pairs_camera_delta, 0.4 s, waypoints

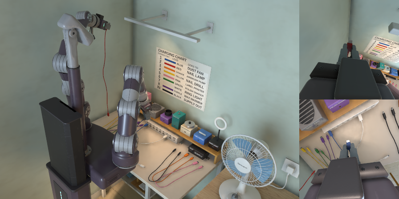R -15 109 1750, 18 76 63, 51 47 -72, 11. L -246 -421 1630, 38 -5 93, 87 36 -34, 15. Base. Camera 1154, 4 -86 -51

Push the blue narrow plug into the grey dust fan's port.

R: position x=+27 y=+0 z=+100 rotation rx=-0.5 ry=-13.3 rz=-7.8 grip=-11 | L: position x=+0 y=+0 z=+1 grip=-15 | base forward=+0 left=+0 turn_left=+0.0
